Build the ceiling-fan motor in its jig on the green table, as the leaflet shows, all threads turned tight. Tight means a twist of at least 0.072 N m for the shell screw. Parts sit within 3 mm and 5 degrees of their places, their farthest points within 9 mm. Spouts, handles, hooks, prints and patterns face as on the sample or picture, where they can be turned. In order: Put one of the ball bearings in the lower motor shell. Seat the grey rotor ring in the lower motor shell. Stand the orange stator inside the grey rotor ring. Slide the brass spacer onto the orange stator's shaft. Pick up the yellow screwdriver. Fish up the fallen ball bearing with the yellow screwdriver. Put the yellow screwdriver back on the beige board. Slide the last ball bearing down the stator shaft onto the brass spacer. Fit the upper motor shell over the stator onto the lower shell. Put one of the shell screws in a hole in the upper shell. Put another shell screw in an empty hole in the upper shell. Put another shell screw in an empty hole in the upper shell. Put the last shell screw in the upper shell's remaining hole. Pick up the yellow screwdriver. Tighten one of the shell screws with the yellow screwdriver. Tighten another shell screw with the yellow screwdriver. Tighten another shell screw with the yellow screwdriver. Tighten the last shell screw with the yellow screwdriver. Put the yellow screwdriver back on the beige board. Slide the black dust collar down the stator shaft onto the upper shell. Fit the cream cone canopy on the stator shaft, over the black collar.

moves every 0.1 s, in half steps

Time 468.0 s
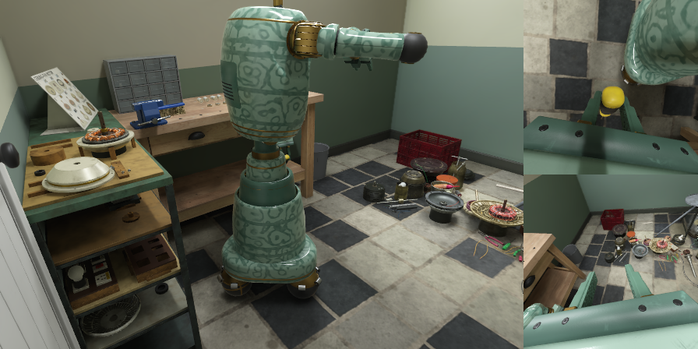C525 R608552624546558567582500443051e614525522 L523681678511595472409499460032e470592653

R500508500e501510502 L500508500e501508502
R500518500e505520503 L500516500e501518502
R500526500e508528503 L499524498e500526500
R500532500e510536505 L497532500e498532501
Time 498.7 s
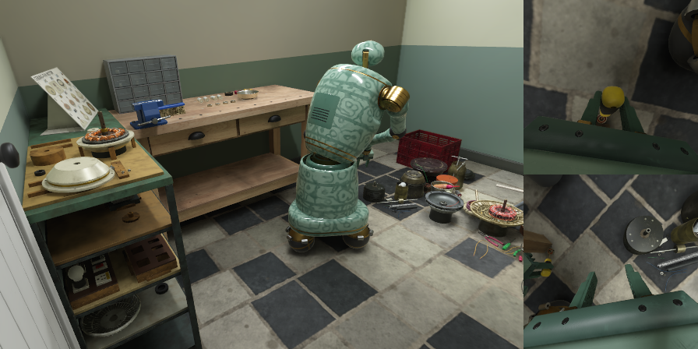C525 R661736773498595531600502502051e686648696 L595783778508599486416499446032e570667754

hold
L497498503
hold
L500498503
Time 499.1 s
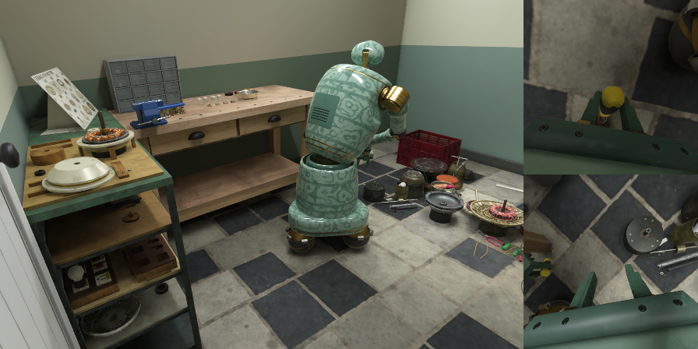C525 R661736773498595531600502502051e686648696 L595783778508599486416499446032e570667754

L500500503
L498500504
L497498503500500500500
hold
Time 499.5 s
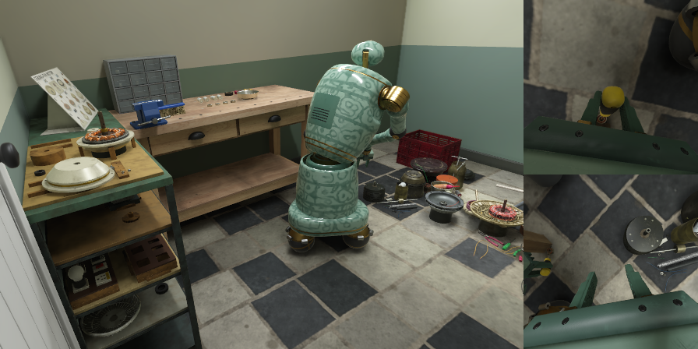C525 R661736773498595531600502502051e686648696 L594783779508599485416499446032e570667755

L497498503
L498498504
hold
L500498500
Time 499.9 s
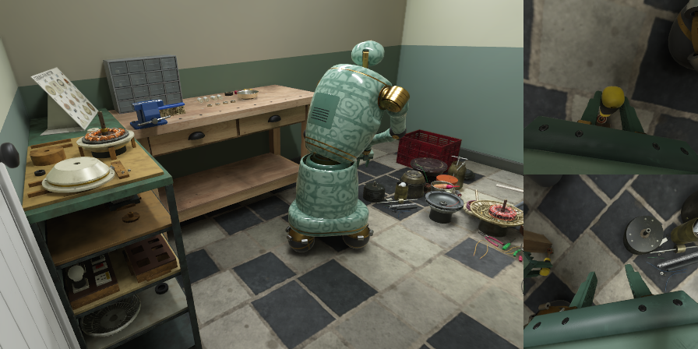C525 R661736772498595531600502502051e686648696 L594783779508598485416499446032e570667755

hold
hold
hold
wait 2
L500500500
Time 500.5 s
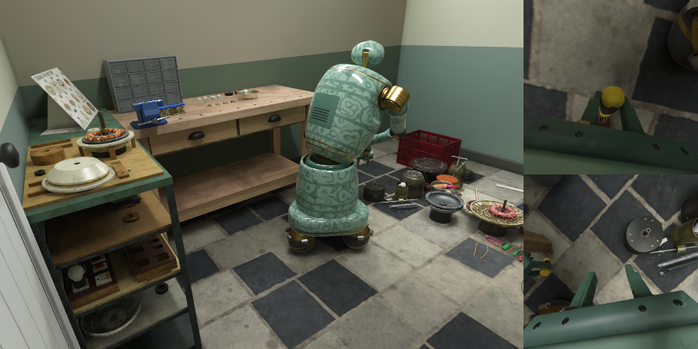C525 R661736773498595531600502502051e686648696 L594783779508599485416499446032e570667755

L502502499
L503502497
L503500497
L502500496
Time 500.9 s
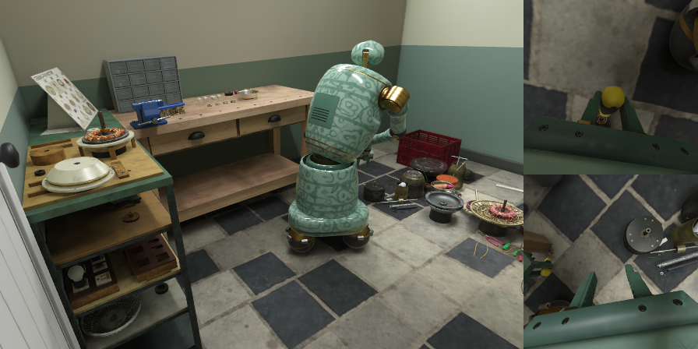C525 R661736773498595531600502502051e686648696 L595783778508599486416499446032e570667755

L500502497
hold
L500500500500498500500
hold
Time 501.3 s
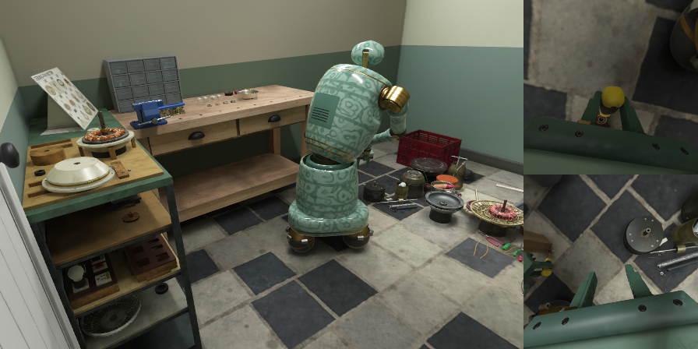C525 R661736773498595531600502502051e686648696 L595784778508599486416499446032e571668755

hold
L500500497
L502502496501500502500
L505504493503502503500
L506506492504500502500
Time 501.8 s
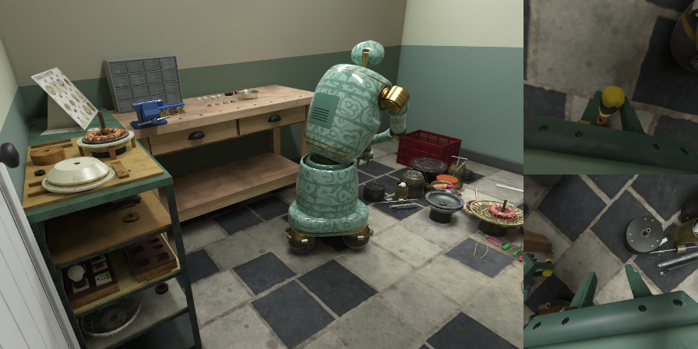C525 R661736772498595531600502502051e686648696 L595784778506599487416498446032e572668754

L508510491507500502500
L506512489508500506500
L508512488508500506500
L508512488511500506500
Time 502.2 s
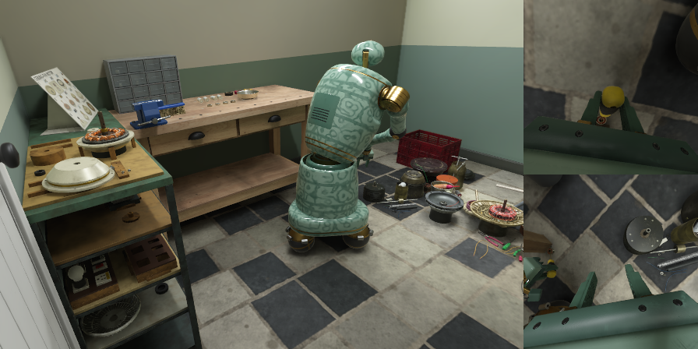C525 R661736772498595531600502502051e686648696 L597787776502600493416498446032e575669751

L508514488512500508500
L508514491512500508500
L508516491512500508500
L508516491512500508500
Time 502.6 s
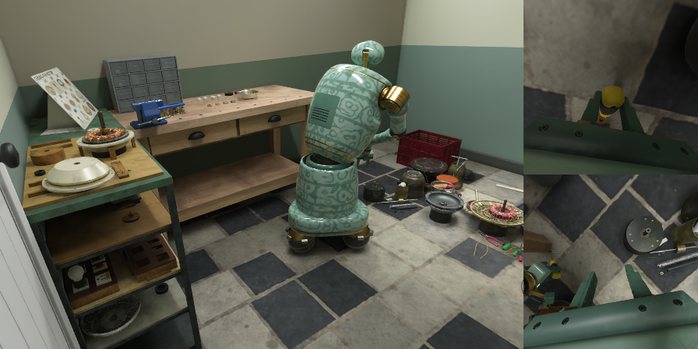C525 R661736773498595531600502502051e686648696 L598790774496600504416499446032e581670749

L506516489512500508500
L506514489512500508500
L505514490512500508500
L506514492511500506500
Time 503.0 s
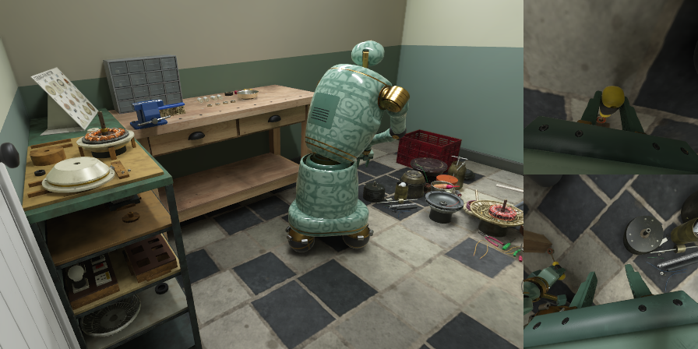C525 R661736773498595531600502502051e686648696 L600794772491599513416499446032e590671749

L505510493507502505500
L503504495
L502502499501500502500
L500500500
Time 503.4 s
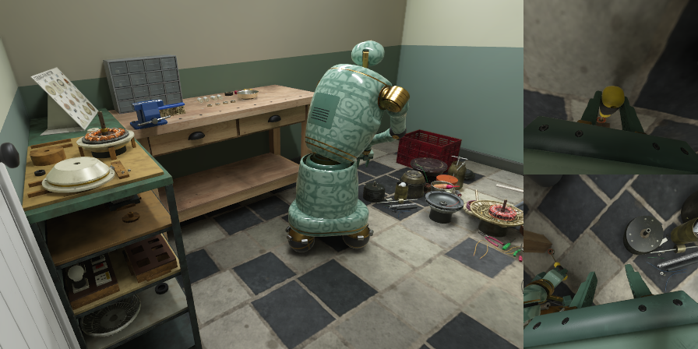C525 R661736773498595531600502502051e686648696 L600796771488598517416499446032e597671753

hold
hold
L500498500
L500494500
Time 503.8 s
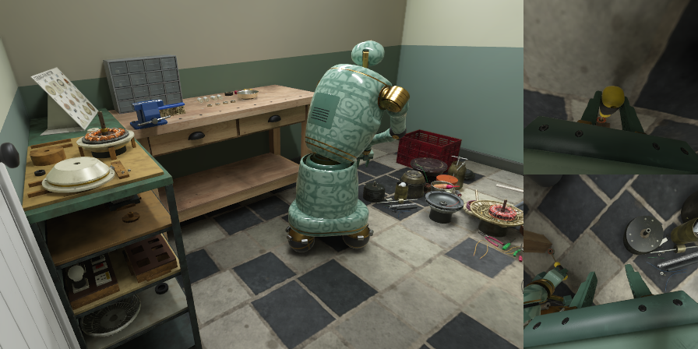C525 R661736773498595531600502502051e686648696 L601796771488598517416499446032e597671753

L502490499
L502486496
L505486493
L505488490
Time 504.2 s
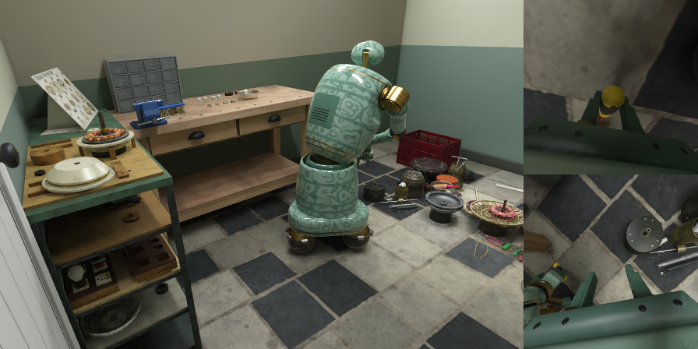C525 R661736772498595531600502502051e686648696 L601793770487598517416499446032e591671746

L511492485
L513496481
L512502484
L511506485
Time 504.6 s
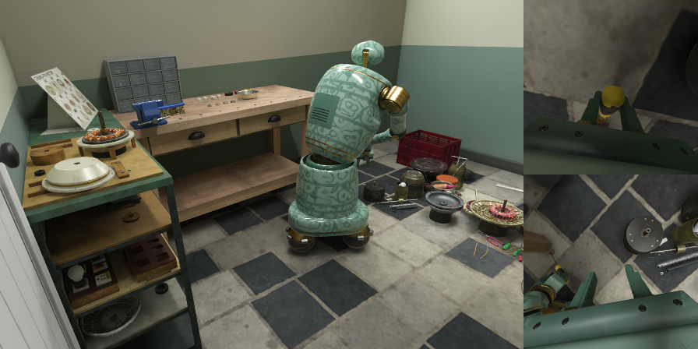C525 R661736772498595531600502502051e686648696 L603793767488598517416499446032e592670743

L509508486
L506508489
L505506493
L503502497
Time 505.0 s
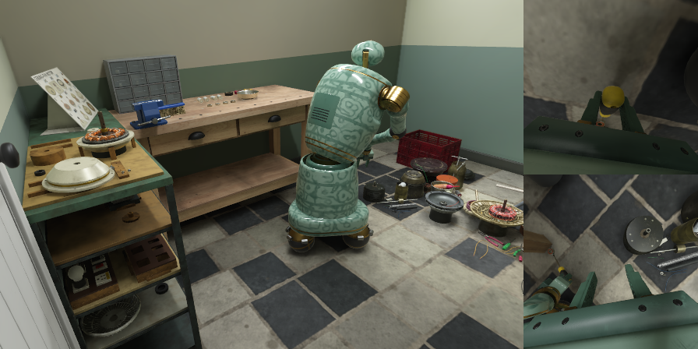C525 R661736773498595531600502502051e686648696 L605795764488598518416499446032e597671746

L500500497
hold
hold
hold
hold
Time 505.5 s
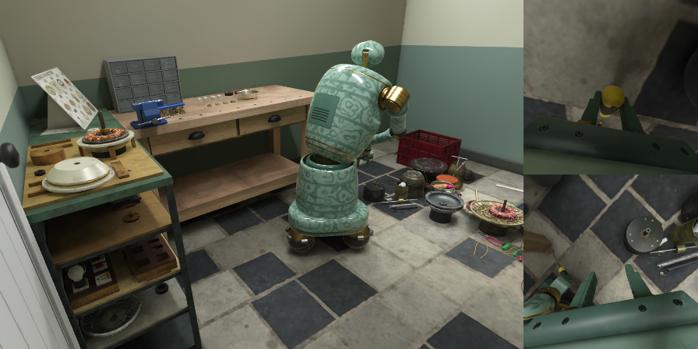C525 R661736773498595531600502502051e686648696 L605795764488598517416499446032e597671747

L500500503
L498500504
L497500505
L495498507
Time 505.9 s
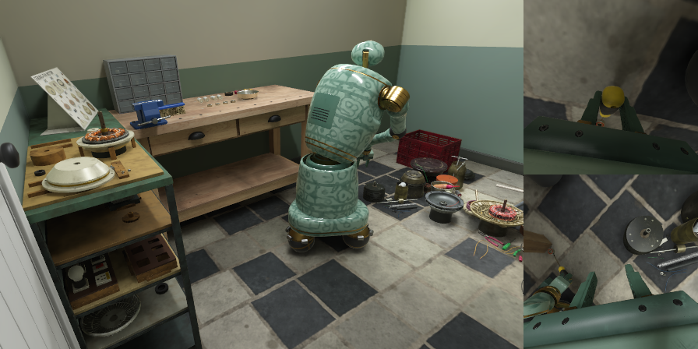C525 R661736772498595531600502502051e686648696 L605795765488598517416499446032e598671748

L497498505500500500500
L498500504
L498500504
L498498504
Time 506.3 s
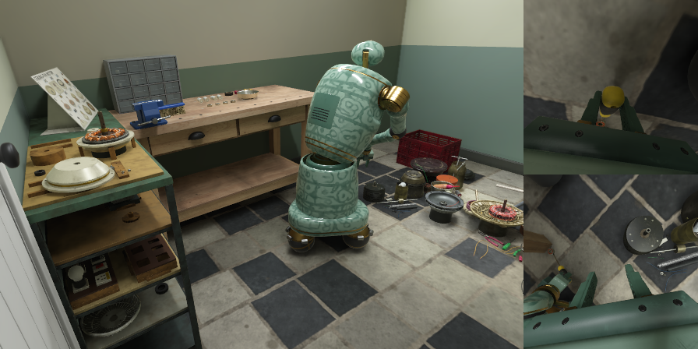C525 R661736773498595531600502502051e686648696 L604795766488598517416499446032e598671749

L497498503
L497498503
hold
L497498503
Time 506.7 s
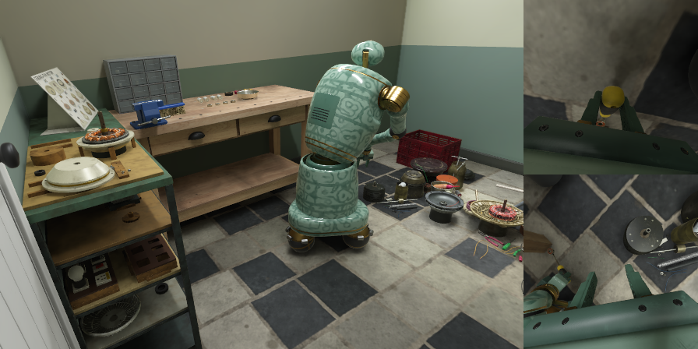C525 R661736773498595531600502502051e686648696 L604795766488598517416499446032e597671749

L498498504
L498498504
hold
L497500503
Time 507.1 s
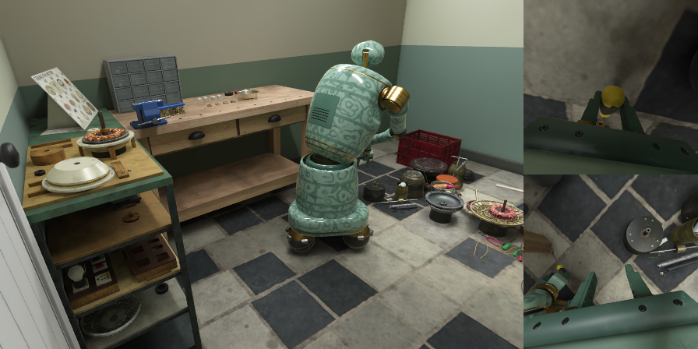C525 R661736772498595531600502502051e686648696 L603795767488598517416499446032e597671749

hold
hold
hold
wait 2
L500496500
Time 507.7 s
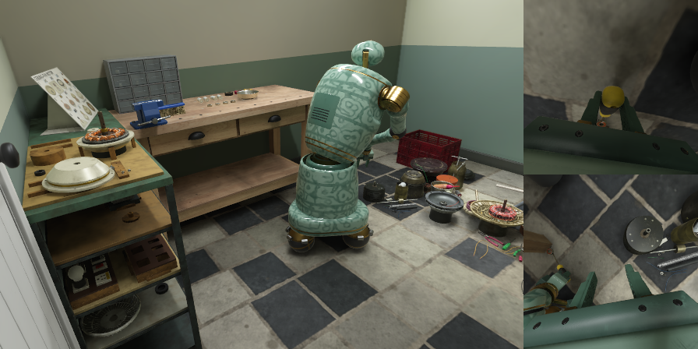C525 R661736772498595531600502502051e686648696 L603795767488598517416499446032e597671750

L500496497
L502496496
L500498494
L499498496
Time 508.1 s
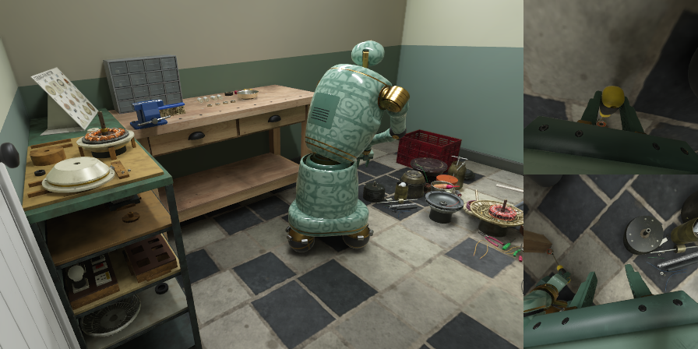C525 R661736773498595531600502502051e686648696 L603795766488598517416499446032e596671748

L497498497
hold
L497498500
hold
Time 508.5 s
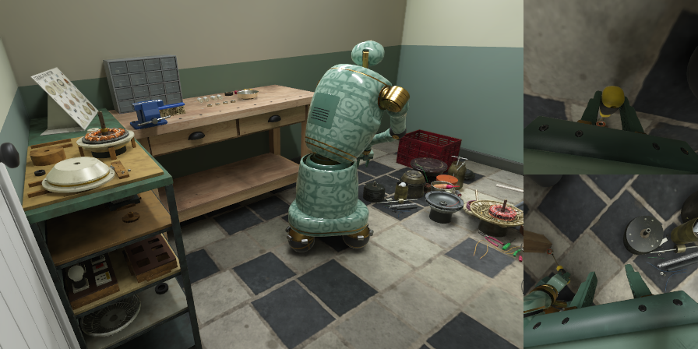C525 R661736773498595531600502502051e686648696 L603795766488598517416499446032e595671747

hold
hold
L499498498
L497498497
L497498500
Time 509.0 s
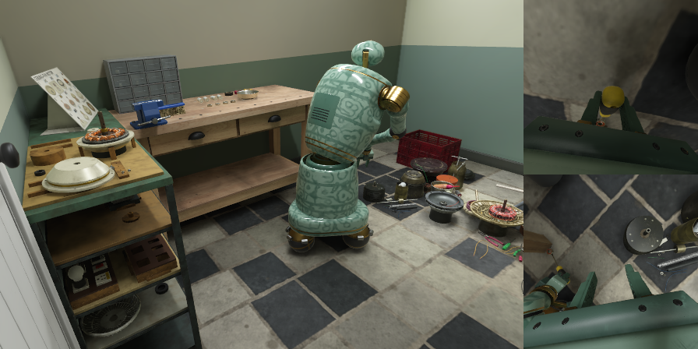C525 R661736773498595531600502502051e686648696 L603795766488598517416499446032e595671747

hold
L498498504
hold
hold
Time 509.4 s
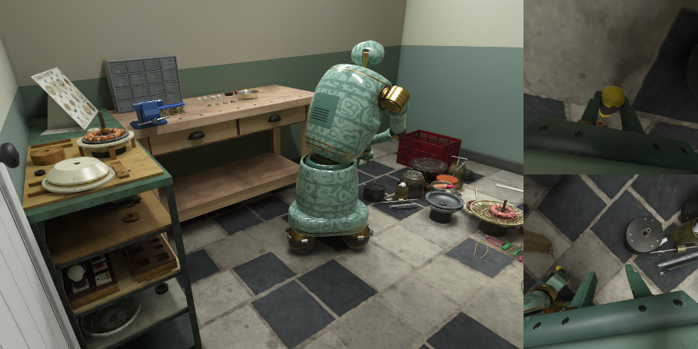C525 R661736772498595531600502502051e686648696 L602795766488598517416499446032e595671747

L498500501
L497500503
hold
hold
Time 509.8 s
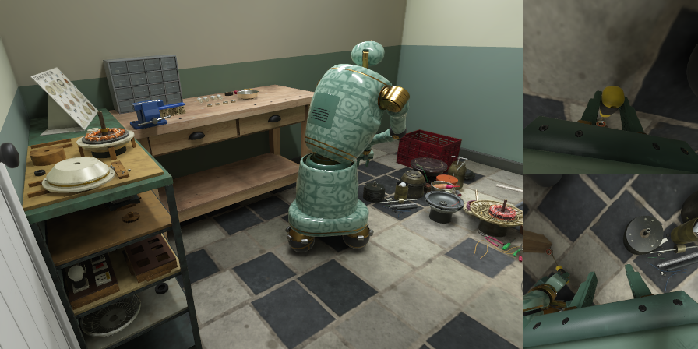C525 R661736772498595531600502502051e686648696 L602795766488598517416499446032e595671748

hold
hold
L497496503
L495494504
L495494504
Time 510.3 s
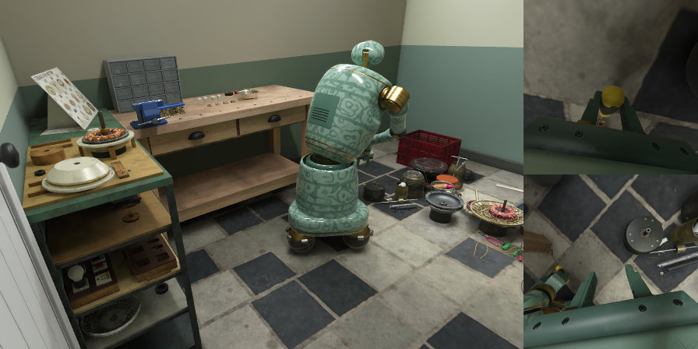C525 R661736772498595531600502502051e686648696 L602795766488598516416499446032e594671747

L497494505
L497492505
L495488504
L495488504
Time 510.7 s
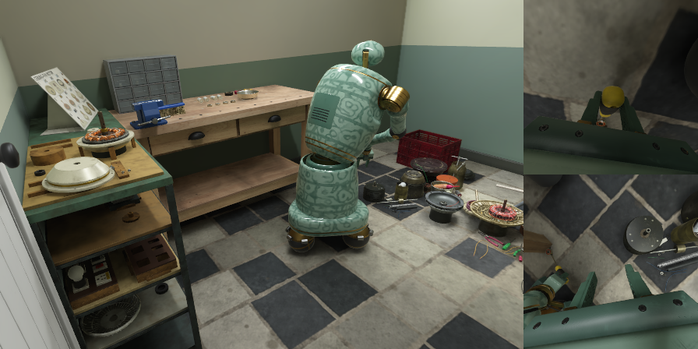C525 R661736772498595531600502502051e686648696 L602793766488598516416499446032e592671745

L497490505
L495490507
hold
hold
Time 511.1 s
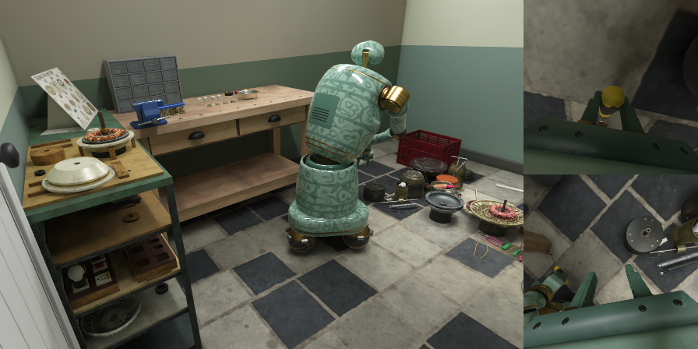C525 R661736772498595531600502502051e686648696 L602792766488598516416499446032e590670742

L497496505
hold
hold
hold
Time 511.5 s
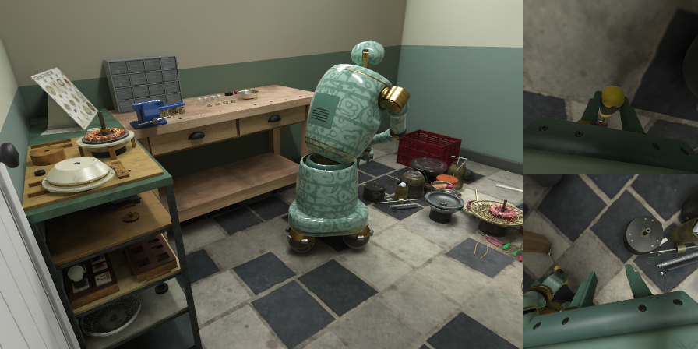C525 R661736772498595531600502502051e686648696 L602792766488598516416499446032e590670742

L495494504
L494492505
L494490505
L495490507
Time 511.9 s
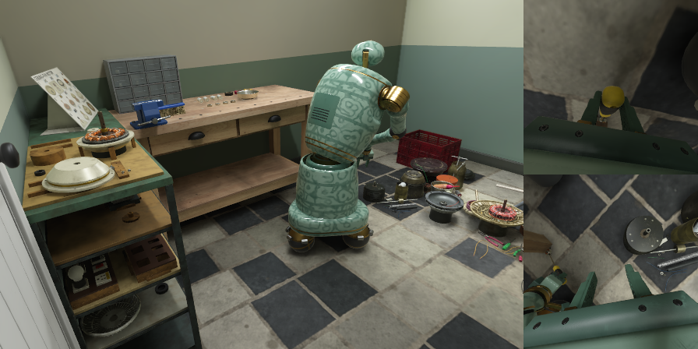C525 R661736772498595531600502502051e686648696 L601791767488598516416499446032e588670740

hold
hold
hold
hold
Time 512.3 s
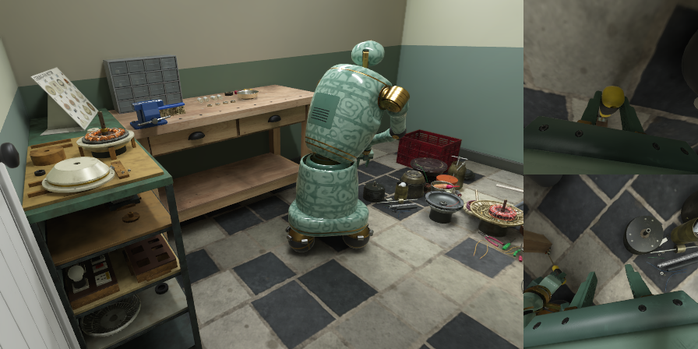C525 R661736773498595531600502502051e686648696 L601790767488598517416499446032e587670740

L498496504
L497494505
L497492505
L497492505
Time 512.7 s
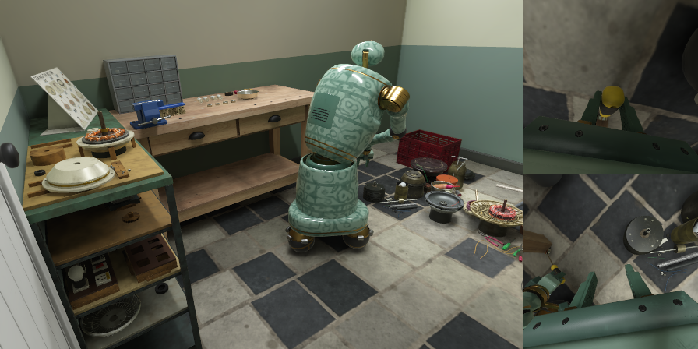C525 R661736773498595531600502502051e686648696 L601789768488598517416499446032e586670739

L497496503
L498498501
hold
hold
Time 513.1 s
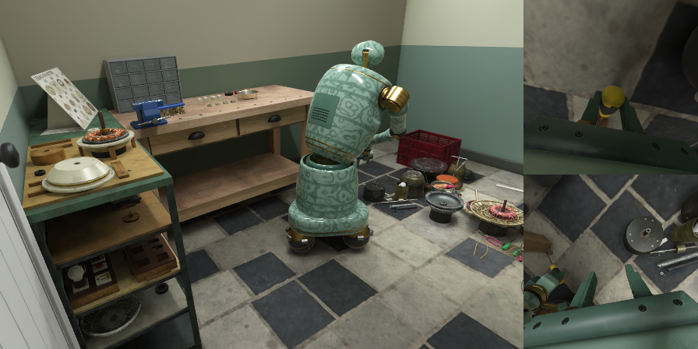C525 R661736773498595531600502502051e686648696 L600789768488598517416499446032e585670739

L502500499
L503502495
L505506490
L507508486
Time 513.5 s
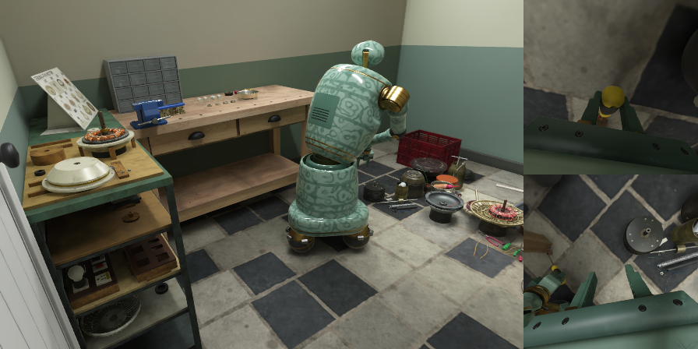C525 R661736772498595531600502502051e686648696 L601790767488598517416499446032e587670739

L507508486
L505508488
L502510493
L502510496
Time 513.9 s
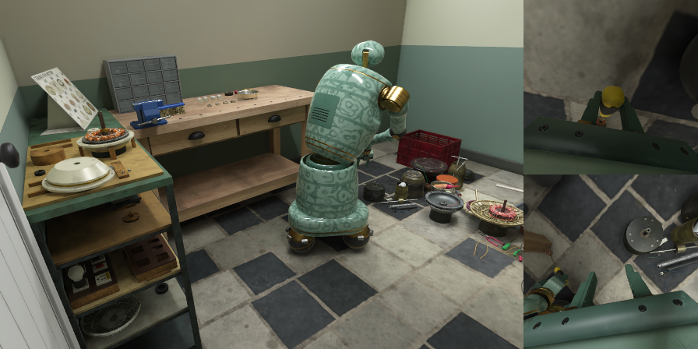C525 R661736772498595531600502502051e686648696 L602793765488598517416499446032e590670741

L502510499
L500510500
L501508502
L500504500
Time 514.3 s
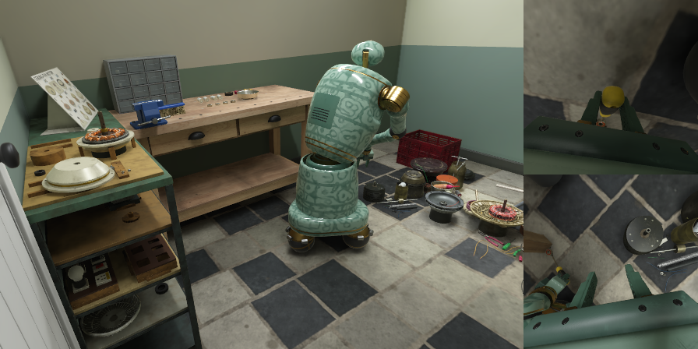C525 R661736773498595531600502502051e686648696 L602795765488598517416499446032e594671746

hold
L500498500500500500500
hold
hold
